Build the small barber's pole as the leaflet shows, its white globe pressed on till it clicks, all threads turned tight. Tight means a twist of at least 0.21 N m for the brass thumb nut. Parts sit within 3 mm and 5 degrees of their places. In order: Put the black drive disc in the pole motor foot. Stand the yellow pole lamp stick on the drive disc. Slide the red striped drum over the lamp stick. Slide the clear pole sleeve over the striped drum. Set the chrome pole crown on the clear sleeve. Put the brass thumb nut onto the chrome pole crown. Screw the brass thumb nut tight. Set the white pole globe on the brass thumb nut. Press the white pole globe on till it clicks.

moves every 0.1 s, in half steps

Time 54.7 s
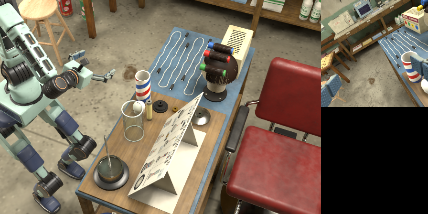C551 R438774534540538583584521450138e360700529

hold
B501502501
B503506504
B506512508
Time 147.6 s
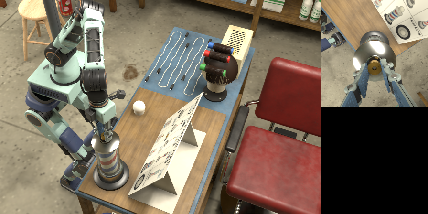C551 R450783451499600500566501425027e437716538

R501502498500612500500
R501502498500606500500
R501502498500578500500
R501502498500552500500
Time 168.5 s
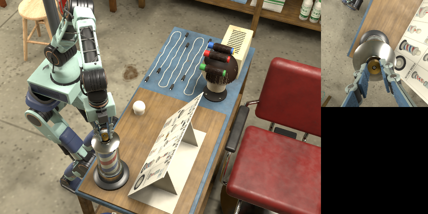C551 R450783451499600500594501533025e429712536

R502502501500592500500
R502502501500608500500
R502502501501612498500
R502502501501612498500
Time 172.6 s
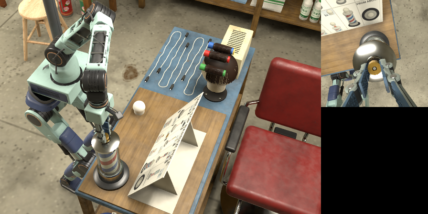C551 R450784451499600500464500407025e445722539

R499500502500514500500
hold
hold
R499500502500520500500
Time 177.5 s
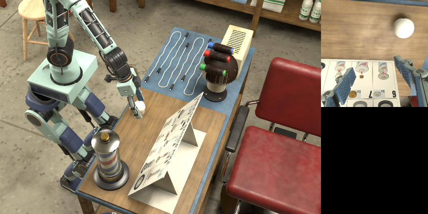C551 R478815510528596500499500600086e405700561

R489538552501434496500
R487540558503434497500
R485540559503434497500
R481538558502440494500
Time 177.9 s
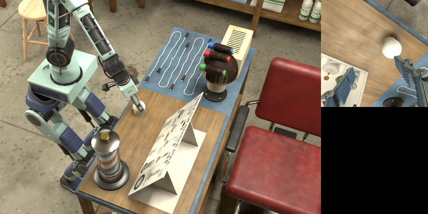C551 R476822521527595513457500590086e410701560

R479536554504450495500
R483526538501466498500
R490520523500480500500
R494510510500492500500
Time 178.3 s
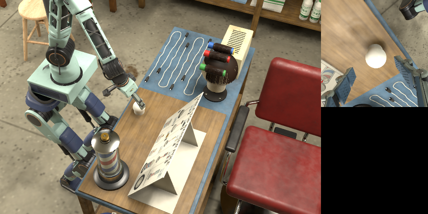C551 R472830531523594524430500571086e413701559

hold
hold
hold
R504510501
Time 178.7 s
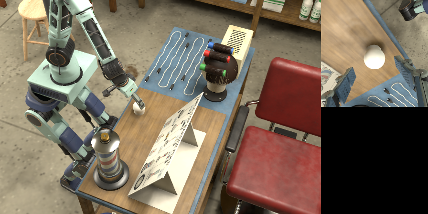C551 R472830532523594524429500570086e413701559

R506524505
R512542511501500498500e548512497
R514554515e561518495
R515554513
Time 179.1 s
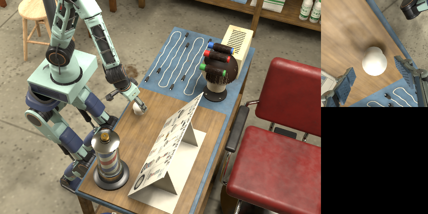C551 R474840534523594525429499570086e422704558

R512544511500500500500
R508530507
R503518505
R502508504
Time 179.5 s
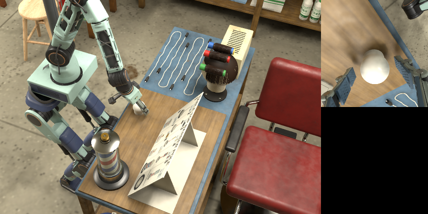C551 R476846536523594525429499570086e429707557

R502502501
hold
hold
R500500500500500500462
hold
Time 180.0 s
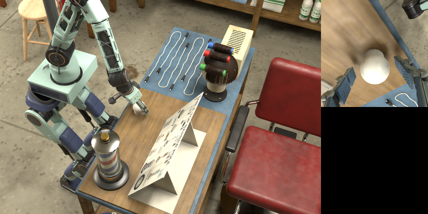C551 R476846536523594525429499570086e429707557

hold
hold
hold
hold
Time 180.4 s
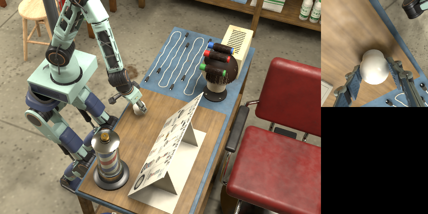C551 R476846536523594525429499570054e429707557

hold
R500500500500500500493
R500500500500500500504
hold
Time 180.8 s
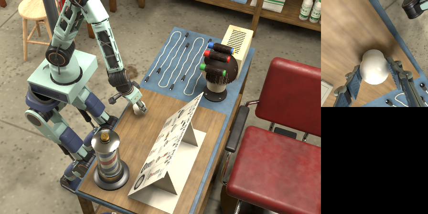C551 R476846536523594525429499570054e429707557

hold
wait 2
R498486499
R498470493500502500500
R494448479500506500500
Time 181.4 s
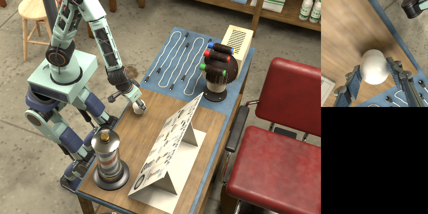C551 R476842535524594524430499571054e427706558

R489430464500512500500
R485420450500520500500
R482422442502526501500
R480422437502532501500
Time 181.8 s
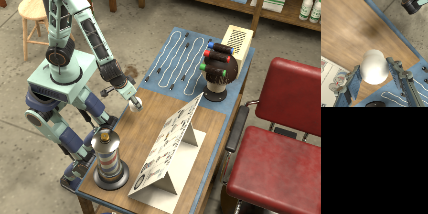C551 R472825523527594520443499582054e412701559

R480422435500536500500
R482422436500538500500
R482424436500540500500
R480424435500544500500
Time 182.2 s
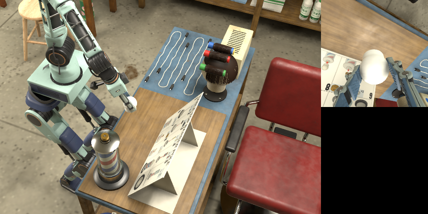C551 R468808509532594511470500595054e398699560

R480424435500546500500
R480424435500546500500
R480426435499548502500
R480426432500550500500
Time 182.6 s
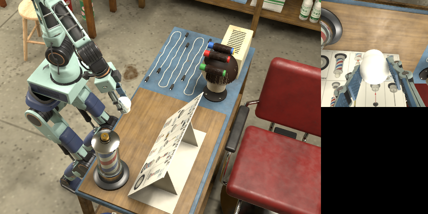C551 R464791494534594498506500600054e389699562

R480426429500552500500
R478430428500552500500
R477434426500552500500
R475440422500552500500
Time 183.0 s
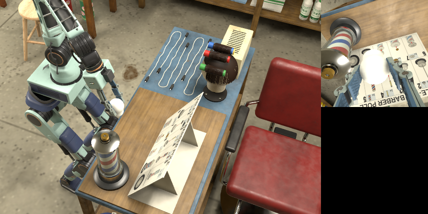C551 R458775478531594485544500590054e389699562

R475446417500552500500
R473460412499552502500
R473476410499548502500
R475500422500536500500
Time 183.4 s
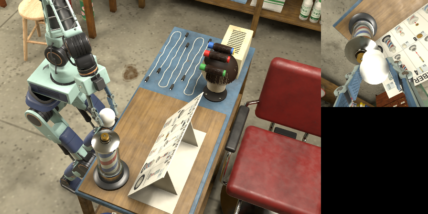C551 R452768459522594476574500568054e400699557

R480520437498526499500
R488526463497514500500
R493522486
R500514497
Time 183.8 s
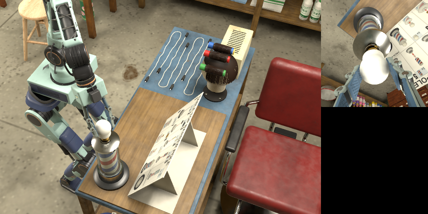C551 R450773452520594473579500561054e407701553

hold
R502500501500500500500
hold
R500502500
R500512500
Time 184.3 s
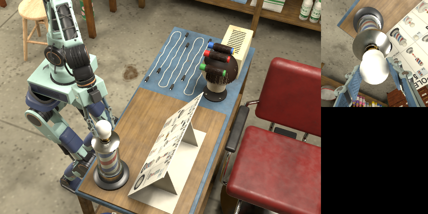C551 R450773452520594473579500561054e407701553

R500524500499502502500
R500530500e511502502
R502530501
R502526501
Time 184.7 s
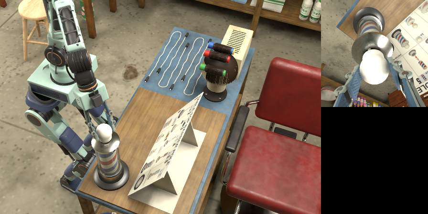C551 R450779452519594472580501560054e408701554

R498520499
R500518500
R500518500
R500522500
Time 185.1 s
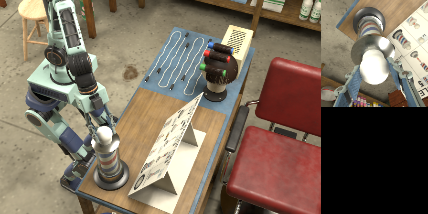C551 R450782452519594471580502560054e409701553

R500528500
hold
hold
hold
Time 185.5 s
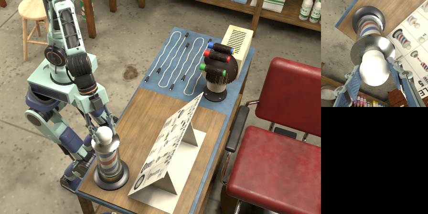C551 R450783452520593471580501560055e409701554

hold
R500524500
R500528500
R500532500
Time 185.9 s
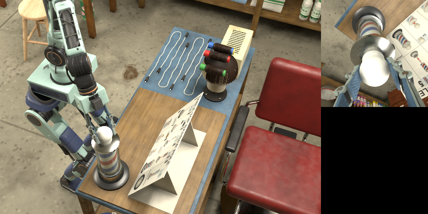C551 R450783452521593471580501560054e409701553

R499534502
R500526500
hold
hold
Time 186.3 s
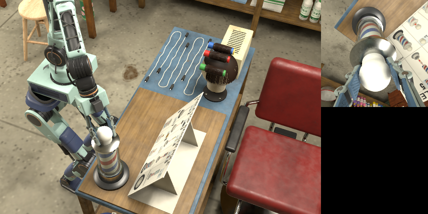C551 R450786452520594471580501560054e409701553

R499512502
R499508502
R499504502
R499500502
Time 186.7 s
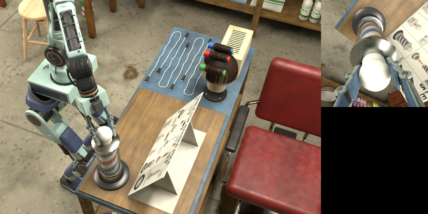C551 R450785452520594472580501560054e409701553

hold
hold
R500500500502500501526
hold
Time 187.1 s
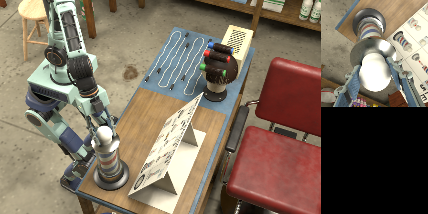C551 R450786452519594473580501560058e410701553

R500500500
hold
hold
hold
R500498500
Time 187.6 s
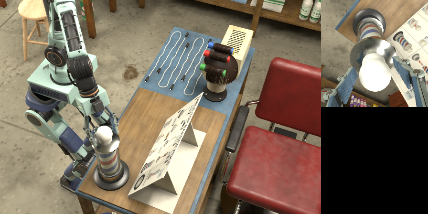C551 R450785452519594473580501560080e410701553

R500490500498500499500
R498478499
R500460497
R503444497501500498500
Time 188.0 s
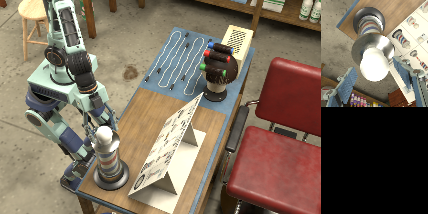C551 R450779451520594472580501560080e409701553

R504440498
R503446497
R503464497
R503480497
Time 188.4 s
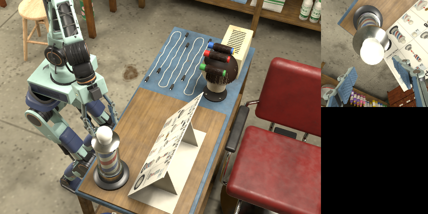C551 R451769451520594472580501560080e408701553

R501492498
hold
hold
R500500500500500500460
R500500500502500501460
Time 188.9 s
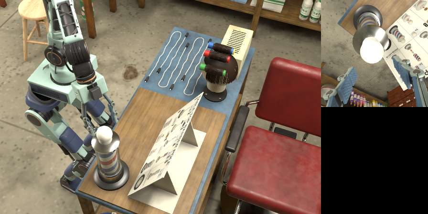C551 R451768451520594473580500560078e408701553

R500500500500500500460
R500500500500500500460
R500500500500500500460
R501500498500500500460
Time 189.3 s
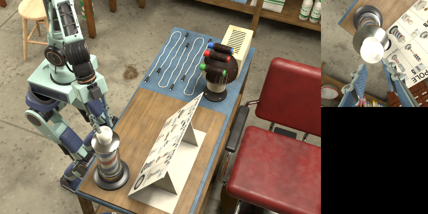C551 R451768451520594473580501560028e409701553

R500500500500500500465
hold
hold
hold
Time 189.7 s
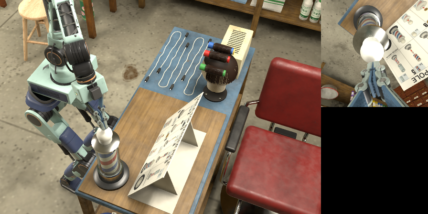C551 R451768451520594473580501560000e409701553

hold
hold
R500508500
R500516500
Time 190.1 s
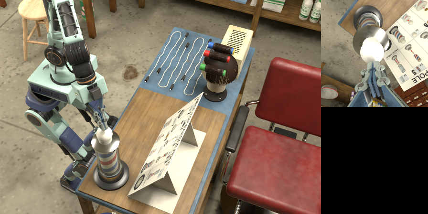C551 R451769451520594473580501560000e409701553

R500520500
R502522501
R502522501
R502526501
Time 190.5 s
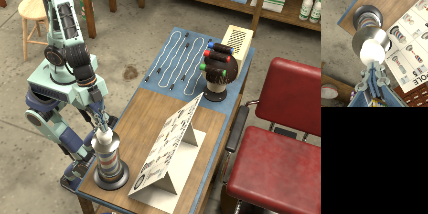C551 R451771451520594472580501560000e408701553

R502534501502498501500
R502540501
R503542500
R503540500
hold
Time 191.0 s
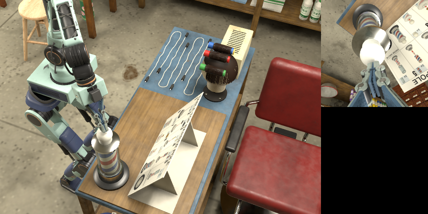C551 R451772451521593471580501560000e408701553

hold
R500510503502500501500
R495480509498500499500
R480456525494500495500
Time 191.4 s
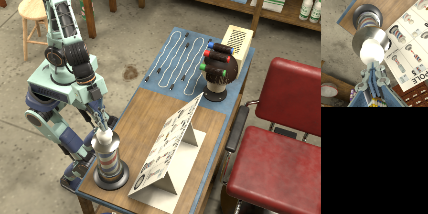C551 R450769452522593470580501560000e405701555

R465444543492500493540
R453456560494500495540
R451470568497500497540
R450478566500500500540
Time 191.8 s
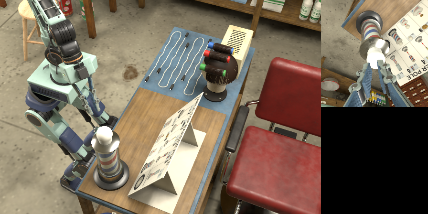C551 R442761463525591466580501560015e381699564

R458486554502500501540
R473494537502500501540
R483496522502500501540
R494498510502500501540
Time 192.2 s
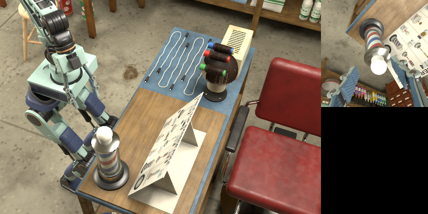C551 R435758472525591465580501560072e369702570

R500500503503500500538
R500502500
hold
hold
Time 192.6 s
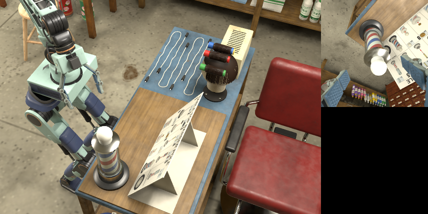C551 R435758473525591466580501560110e369702569

hold
hold
hold
hold
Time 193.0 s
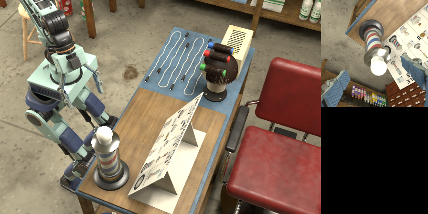C551 R435758473525591466580501560110e369702569

hold
hold
hold
hold
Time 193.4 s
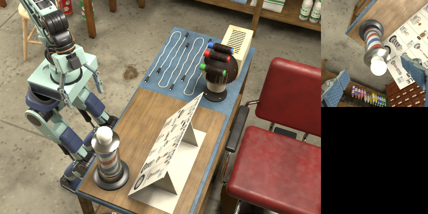C551 R435758473525591466580501560110e369702569

done
